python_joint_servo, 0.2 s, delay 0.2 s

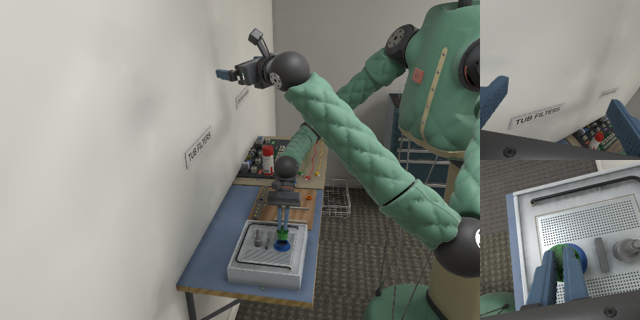R joints 34 32 -62 110 -132 61 -5, 658 47 129, 23 55 -80, 92 -39 0, 9. L joints 50 40 -26 114 -85 48 -10, 782 117 698, 38 -92 -7, -91 -39 13, 110. Torso joints 825. Camera 935 1117 884, -12 -90 -41, -98 17 -7
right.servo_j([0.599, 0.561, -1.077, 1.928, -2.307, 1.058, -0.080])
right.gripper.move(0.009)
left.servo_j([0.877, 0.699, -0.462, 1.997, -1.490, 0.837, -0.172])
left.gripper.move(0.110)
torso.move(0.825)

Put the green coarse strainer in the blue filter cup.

right.servo_j([0.591, 0.546, -1.082, 1.906, -2.328, 1.044, -0.079])
right.gripper.move(0.000)
